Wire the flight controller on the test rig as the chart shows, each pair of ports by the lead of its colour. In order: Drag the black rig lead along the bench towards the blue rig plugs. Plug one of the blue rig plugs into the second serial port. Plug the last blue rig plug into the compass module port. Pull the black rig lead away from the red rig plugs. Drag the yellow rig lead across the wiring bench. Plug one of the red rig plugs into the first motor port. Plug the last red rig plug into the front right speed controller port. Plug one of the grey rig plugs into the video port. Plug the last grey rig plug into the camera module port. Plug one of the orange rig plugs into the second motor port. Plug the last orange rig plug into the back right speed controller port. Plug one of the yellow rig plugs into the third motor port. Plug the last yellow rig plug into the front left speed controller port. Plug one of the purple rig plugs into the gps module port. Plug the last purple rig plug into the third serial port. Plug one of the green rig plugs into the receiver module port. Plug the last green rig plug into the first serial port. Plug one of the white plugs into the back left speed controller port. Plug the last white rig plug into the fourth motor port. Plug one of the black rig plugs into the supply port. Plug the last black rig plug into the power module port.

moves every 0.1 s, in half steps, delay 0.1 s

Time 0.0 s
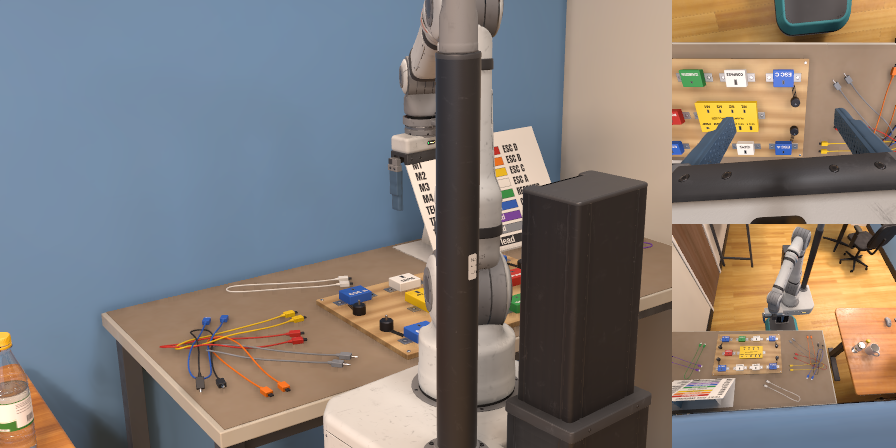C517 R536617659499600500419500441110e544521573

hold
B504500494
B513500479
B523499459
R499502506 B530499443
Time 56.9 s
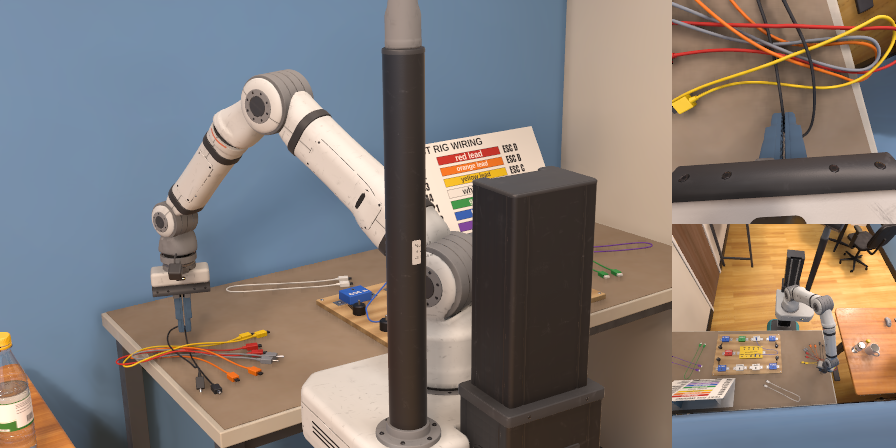C517 R419681672500600500402500482002e475560628

R510392512
R512386512
R514382514
R514380514
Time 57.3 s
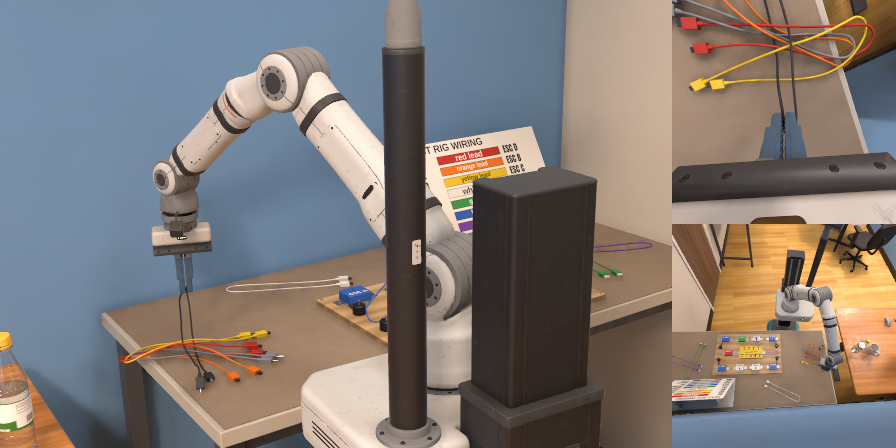C517 R421660674499600500402499482003e482551623

R514380514
R514380516
R513380518
R511376522
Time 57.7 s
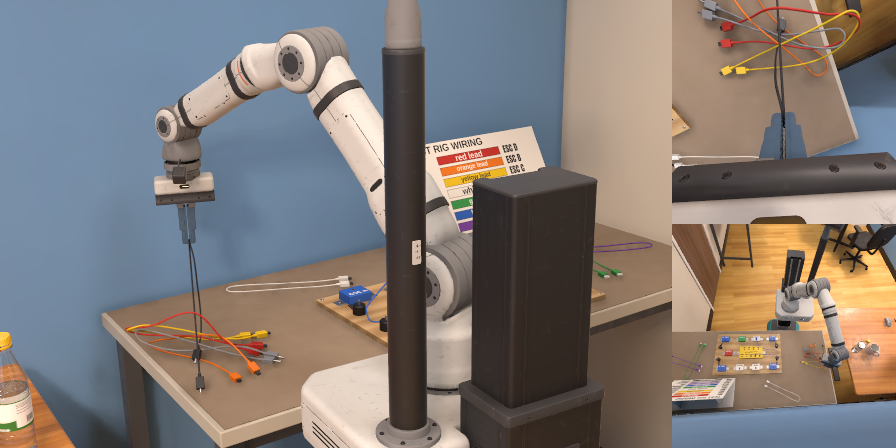C517 R424635677500600499402500482002e490543620

R511372522
R510366524506502501500
R511390510500502498490
R501436504
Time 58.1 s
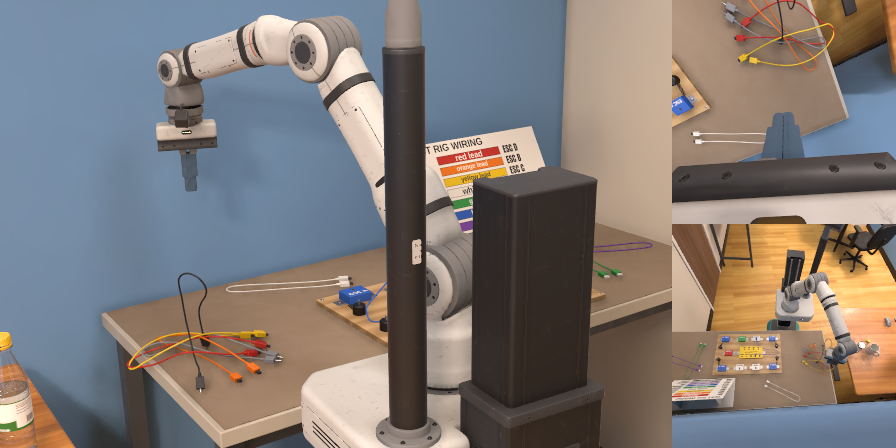C517 R426610681499600500402499482000e495539617

hold
R500502500
hold
hold
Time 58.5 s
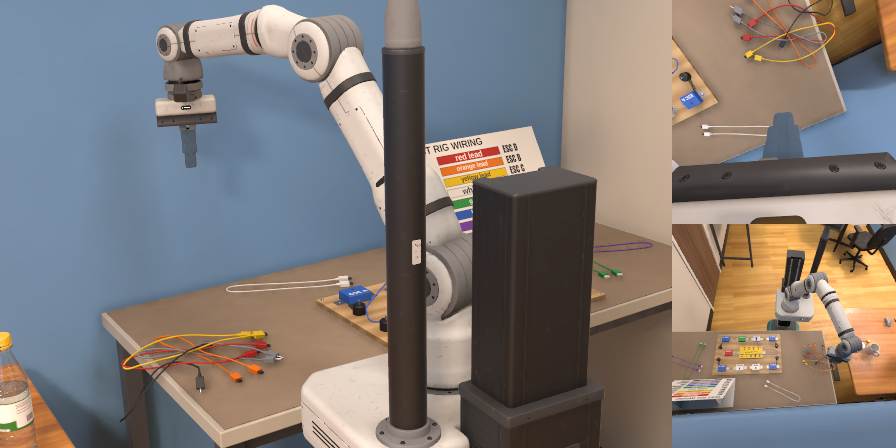C517 R426601681500600500402500483000e495539617

hold
R500500500
hold
hold
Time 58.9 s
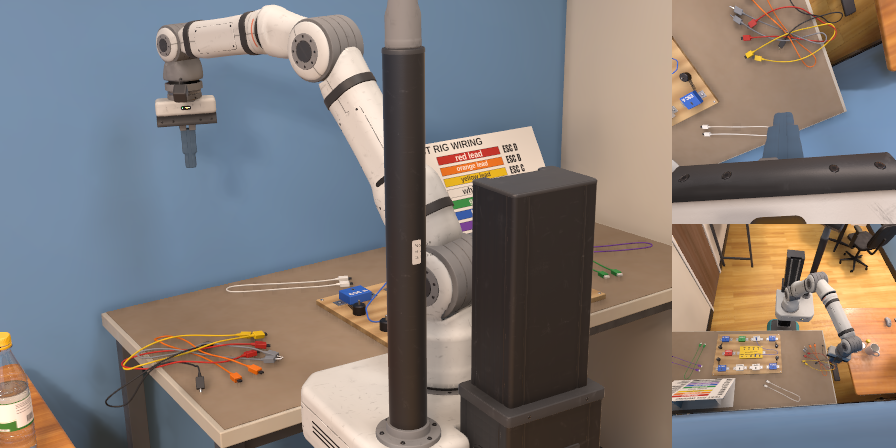C517 R426601681500600500402500483000e495539617

hold
hold
hold
hold
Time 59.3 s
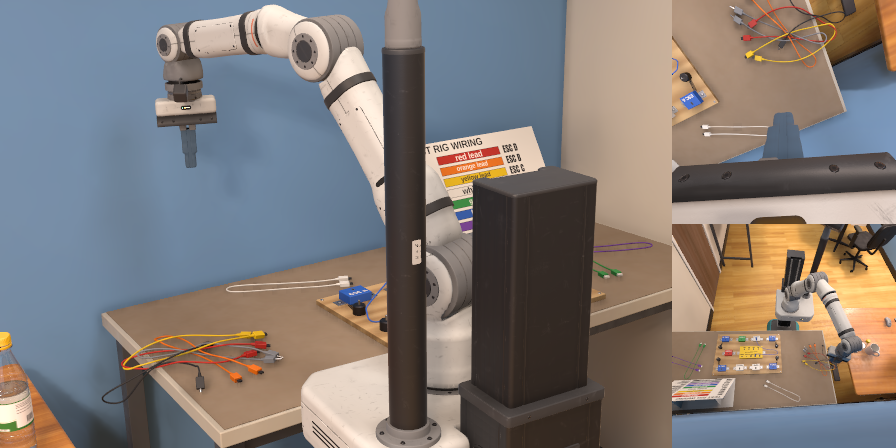C517 R427601681500600500402500483000e495539617

hold
hold
hold
R503504494500500500513
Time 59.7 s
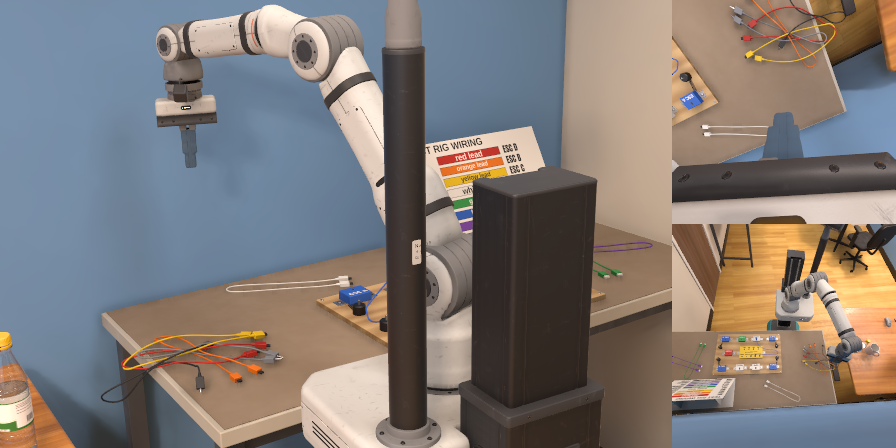C517 R427601681500600500402500483000e495539617

R515524468
R528546438
R536558419
R538560417
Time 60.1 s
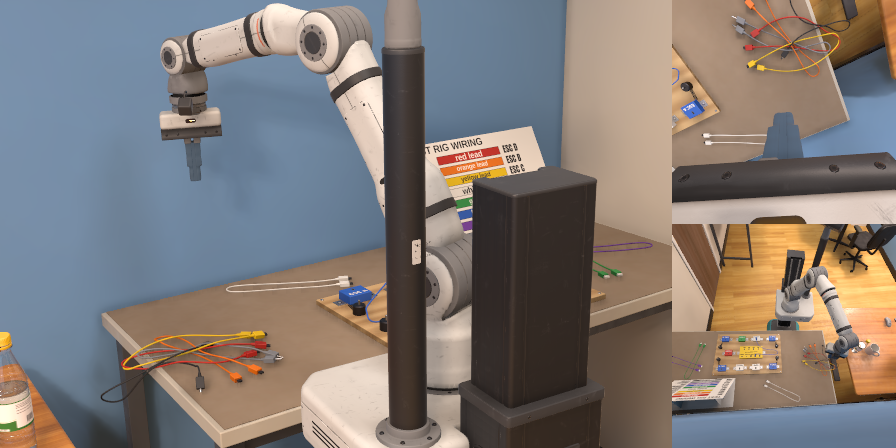C517 R430608673500600500402500483000e499535613

R536562419
R537560421
R536560419
R536560419
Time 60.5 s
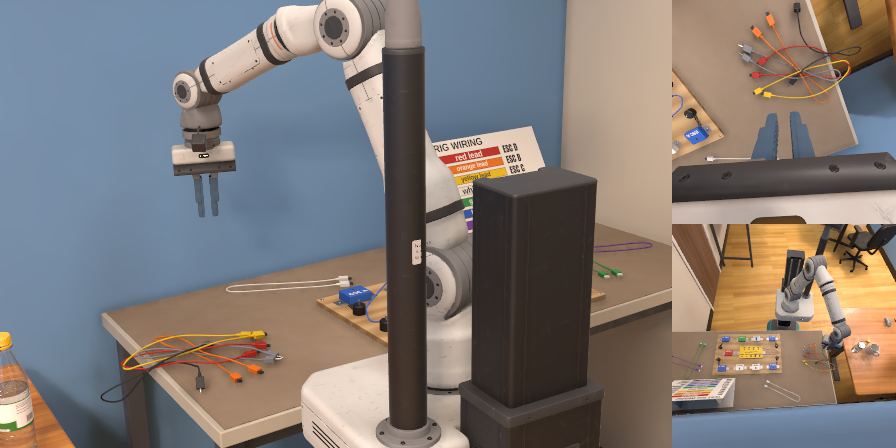C517 R438621656500600500401500483013e506529603

R536562419
R537560421
R537560421
R533556424
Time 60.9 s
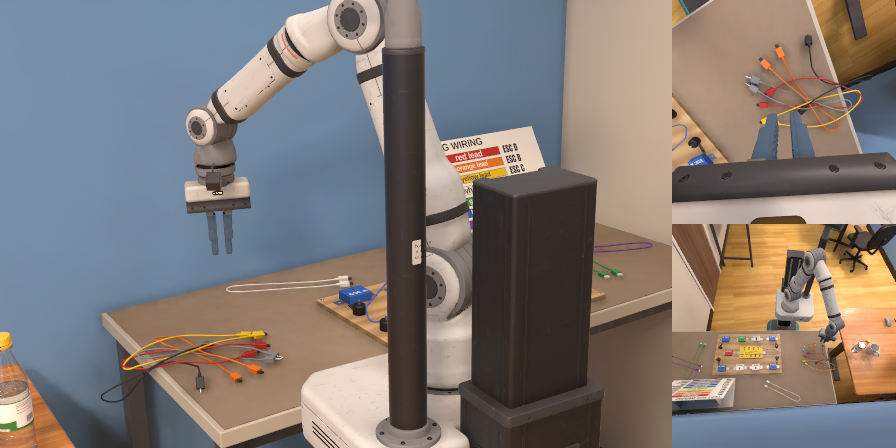C517 R445633639500600500401500483013e511526595

R520536451
hold
R502500500
hold
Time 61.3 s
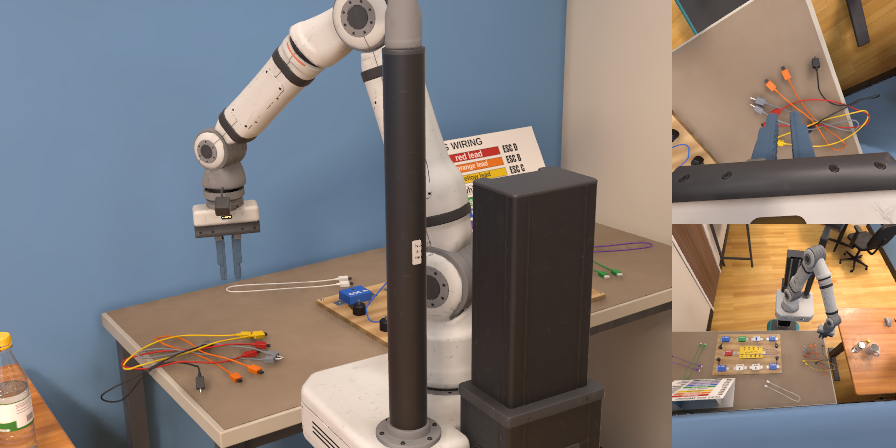C517 R449640630500600500401500483013e513525592

hold
hold
R469506505500496500503
R440512508500488500500
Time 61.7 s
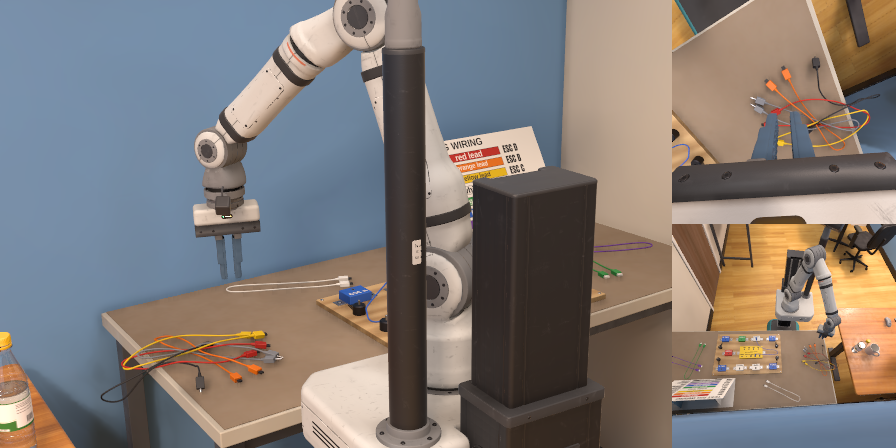C517 R449639631500600500401500483013e514525592

R421520512500468500500
R425522512500448500500
R431522511500438500500
R436522510500436500500
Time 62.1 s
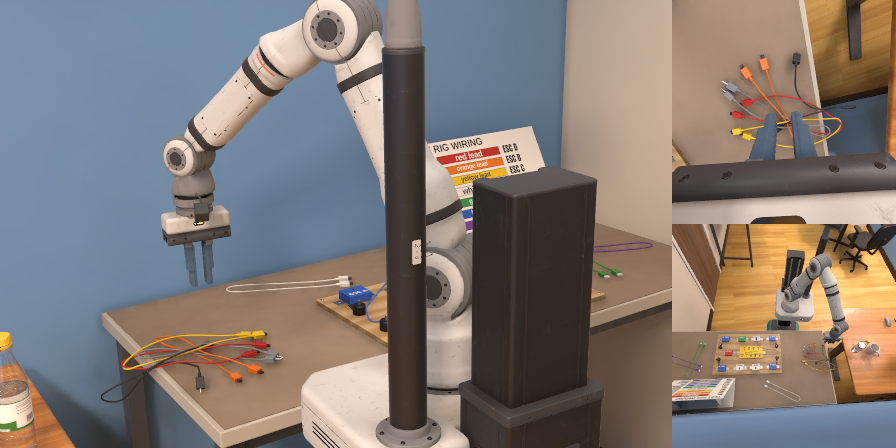C517 R433643633501600500410501457016e502529597

R442520509500434500500
R446518507500434502500
R448518508500436502500
R448520508500436500500
